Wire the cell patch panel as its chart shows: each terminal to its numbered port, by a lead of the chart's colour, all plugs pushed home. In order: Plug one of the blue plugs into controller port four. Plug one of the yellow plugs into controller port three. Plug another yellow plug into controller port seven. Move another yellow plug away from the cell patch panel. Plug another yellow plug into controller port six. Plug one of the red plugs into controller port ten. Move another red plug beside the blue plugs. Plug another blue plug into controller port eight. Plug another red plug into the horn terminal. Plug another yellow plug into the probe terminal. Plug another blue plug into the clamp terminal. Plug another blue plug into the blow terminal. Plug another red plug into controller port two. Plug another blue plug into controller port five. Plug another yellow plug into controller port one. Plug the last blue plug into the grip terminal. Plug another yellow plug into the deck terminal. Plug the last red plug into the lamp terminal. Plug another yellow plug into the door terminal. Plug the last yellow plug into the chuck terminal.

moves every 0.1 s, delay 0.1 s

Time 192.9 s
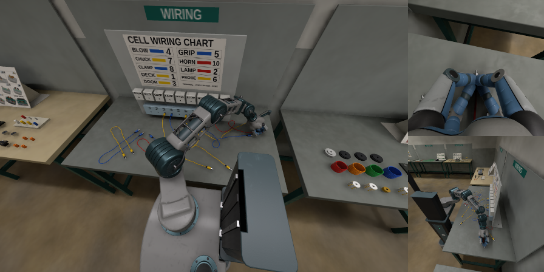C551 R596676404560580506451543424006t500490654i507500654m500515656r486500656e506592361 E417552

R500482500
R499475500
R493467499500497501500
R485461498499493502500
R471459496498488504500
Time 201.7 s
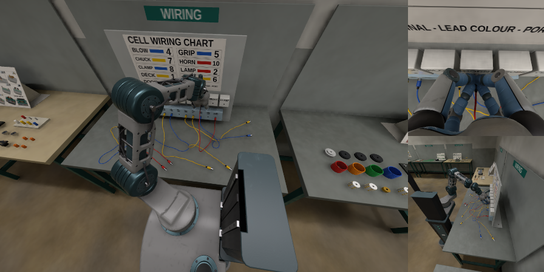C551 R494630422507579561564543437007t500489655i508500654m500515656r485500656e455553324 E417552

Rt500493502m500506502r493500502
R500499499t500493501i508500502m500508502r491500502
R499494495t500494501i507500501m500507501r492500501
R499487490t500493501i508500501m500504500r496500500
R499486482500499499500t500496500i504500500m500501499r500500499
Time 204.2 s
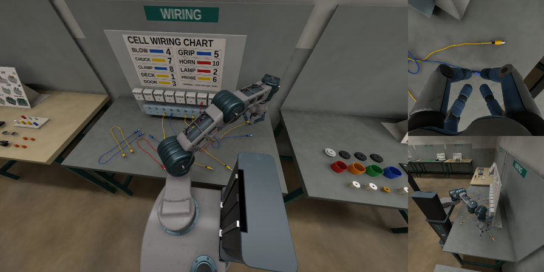C551 R571650403496600509593507463030t500476657i525500658m500524658r476500658e520582351 E417552

R505516515
R502507509
hold
hold
R500500500500500500500
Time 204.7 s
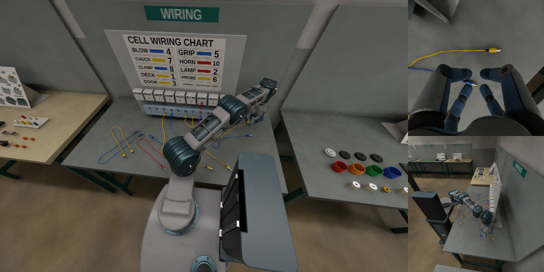C551 R575658410497600508593506465030t500476657i525500658m500524658r476500658e525589356 E417552

hold
hold
hold
R496507507t500505500i495500500m500495500r505500500
R492516514
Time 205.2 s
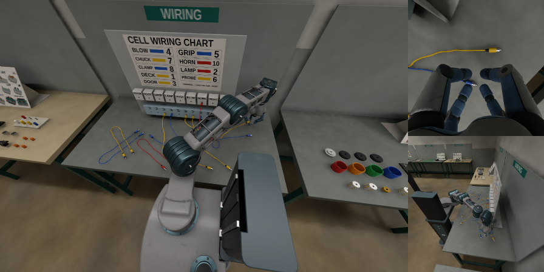C551 R575658410497600508593506465029t500476657i524500658m500524658r476500658e525589356 E417552

R489526522t500505500i494500500m500495500r505500500
R488530524t500505500i494500500m500495500r505500500
R490529521t500505500i495500500m500495500r505500500e497523513
R493524515t500505498i492500497m500492497r508500497
R497519508t500504500i495500500m500495500r505500500
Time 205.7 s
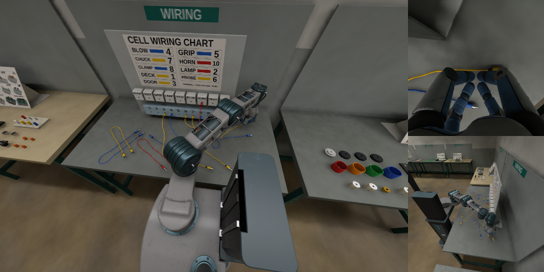C551 R569672420496600507593506465012t500485657i516500658m500516658r484500658e524597362 E417552

R499514502t500504500i496500500m500496500r504500500
R500510500t500503501i497500501m500497501r503500501
R500507500t500505500i495500500m500495500r505500500
Rt500506500i494500500m500494500r505500500
R501501499t500507499i493500499m500494499r506500499
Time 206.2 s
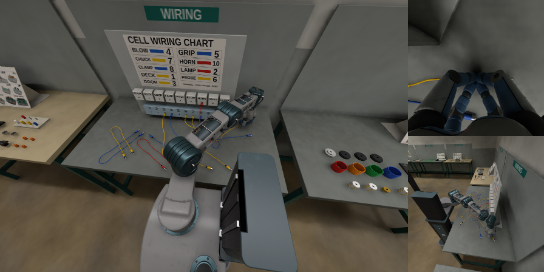C551 R569677422497600508594506465004t500489659i511500659m500511658r489500658e524602364 E417552

R502502496t500508499i492500499m500492499r507500499
R504502492t500509498i490500498m500491498r508500498
R507503487m500491498r509500498
R509503483t500516492i479500489m500481490r519500490
R510504480t500525485i466500477m500468479r532500479
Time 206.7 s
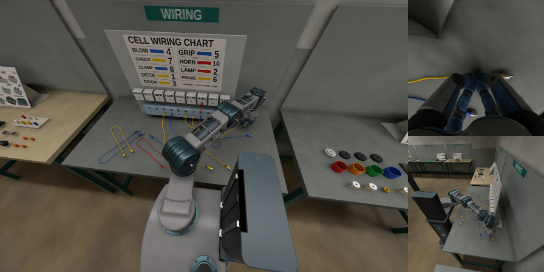C551 R571677419497600508594506465001t500490661i511500662m500510661r489500661e524601363 E417552

R511504479t500532478i456500466m500458467r542500468
R509503481m500459468r541500468
R508503483
R506503487
R504503491
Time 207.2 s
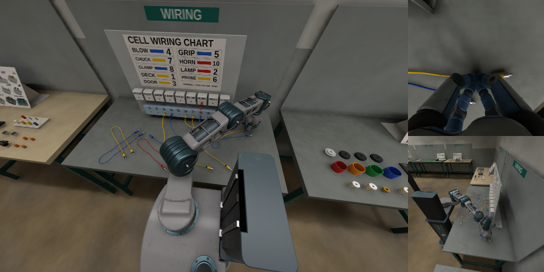C551 R575677410497600508594506465000t500492660i509500661m500509660r491500660e524599358 E417552

R503500495
R501496497
R500486498
R500474499t500530480i458500467m500460469r540500469e499490497
R500463500t500522485i468500477m500470478r531500478e502485497
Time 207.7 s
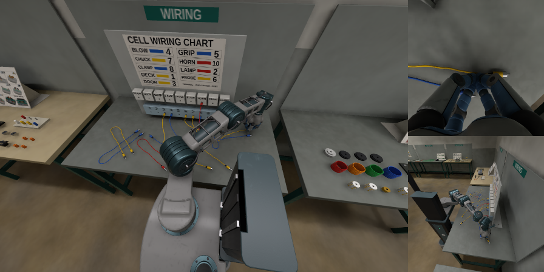C551 R576673408497600508593506465000t500492660i509500661m500509660r491500660e525597357 E417552

R500458500t500507493i488500490m500489491r511500491
R500462500t500494498i503500496m500504497r497500497
R500472499t500495498i505500497m500505498r495500498
R499486500
R500495500
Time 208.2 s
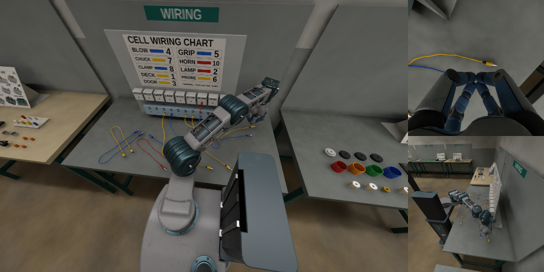C551 R576655408497600508593505465008t500486658i513500658m500513658r487500658e526588355 E417552

hold
hold
hold
R492510501500505500500
R483520503500509500500
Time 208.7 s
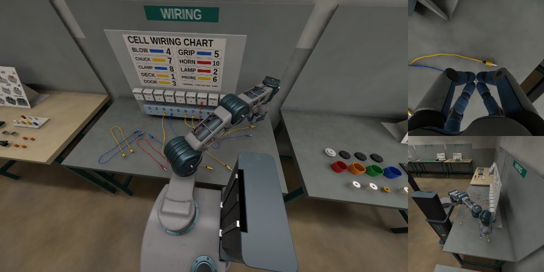C551 R576655408497600508593506464009t500486657i515500657m500514658r485500658e526587355 E417552

R474530506500513500500
R473534506500515500500
R477534504500513500500e477511505
R482529503500509500500t500505500i495500500m500495500r505500500
R490521502500505500500
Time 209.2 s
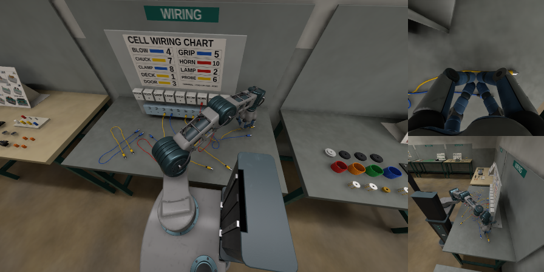C551 R564671411498600509583507445009t500486657i515500657m500514658r485500658e515591357 E417552

R497515501t500505500i495500500m500494500r506500500
R500511500t500506499i494500499m500494499r507500499
R500507500t500504499i495500499m500496499r505500499
R500503500t500509495i488500494m500487493r513500493
Rt500517490i476500485m500475485r525500485
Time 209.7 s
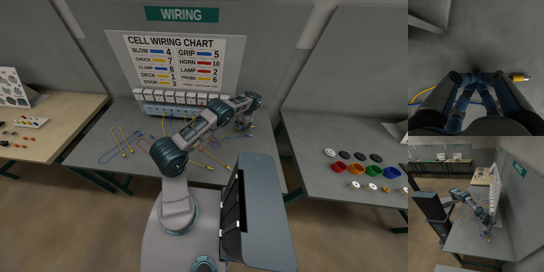C551 R563677411498600509581507442002t500489659i512500659m500511659r489500659e513594358 E417552

R500503498500498500500t500524484i465500475m500465474r535500474
R501502495500495499500t500525483i464500473m500463472r537500472
R502502491500492499500
R503502488500490499500
R502502486500488499500
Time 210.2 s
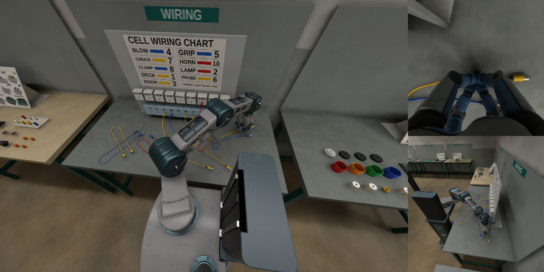C551 R563678409499600509586506449000t500491657i510500658m500509658r491500658e513594357 E417552

R503502485500487499500i465500473
R503502485500486499500
R503502486500486499500
R502502487500488500500
R501502488500490500500
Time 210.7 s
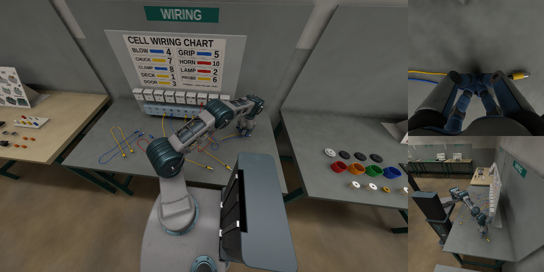C551 R565678402499600509595504470000t500491657i510500658m500509658r491500658e512592354 E417552

R502502491500493500500
R501502494499495500500
R501499496499497500500
R500495497
R500485499
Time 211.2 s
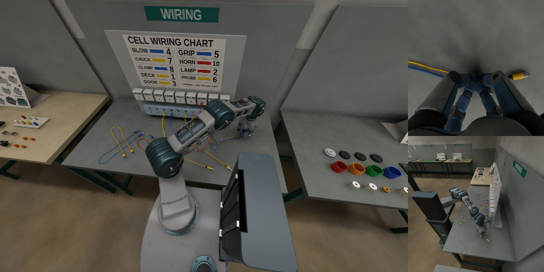C551 R565677399498600509598504480000t500491657i510500658m500509658r491500658e512591352 E417552

R500474500t500524484m500465473r535500473e497490497
R500463501t500517489i473500481m500473481r527500481e496487496
R500458500t500504496i490500493m500491493r510500493
R500462500t500495500i503500499m500504499r497500499
R501472500t500495500i504500499m500505499r496500499
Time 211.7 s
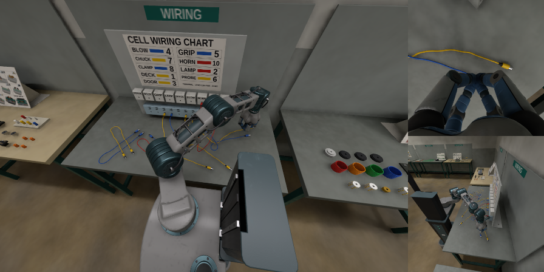C551 R565661399499600509598503480001t500490657i511500658m500510658r489500658e510585350 E417552

R500485500i503500500
R500495500m500502500r498500500
Rr499500500
hold
hold
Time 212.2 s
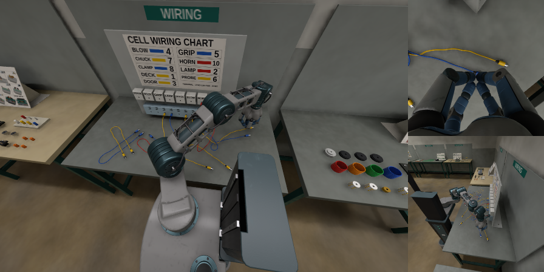C551 R565655399498600509598504480009t500486657i514500657m500514657r486500657e510581349 E417552

R499498501500507499500
R499496502500514498500
R499496504500522498500
R499498506500528498500
R498500507500533497500
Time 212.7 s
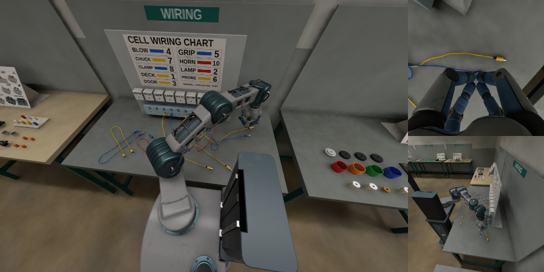C551 R565654400502600509590502457009t500486657i514500657m500514657r486500657e508580350 E417552

R498500508501536497500
R498501508502537497500
R499502508503537497500e486505505
R498504508504536496500
R497504508505536496500
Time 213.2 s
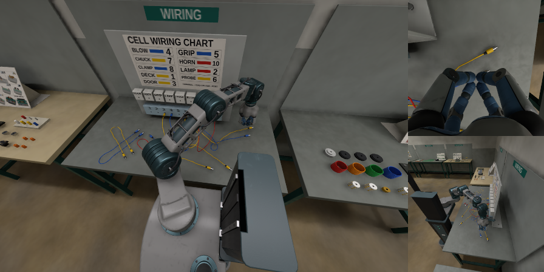C551 R565655404512599507546501411010t500486657i514500657m500514657r486500657e502581353 E417552

R498506507506537496500
R499507507507536496500
R498509508508536495500
R498510508509535494500
R498512507509531494500
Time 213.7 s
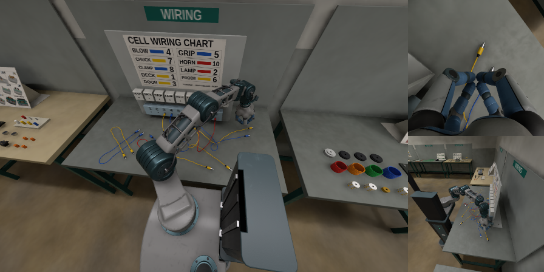C551 R564659408524597508483512402010t500486657i514500657m500514657r486500657e496584356 E417552

R498514505508526495500
R499514503506518497500
R500513501503511498500
R500508501502505498500
R499503501501502499500
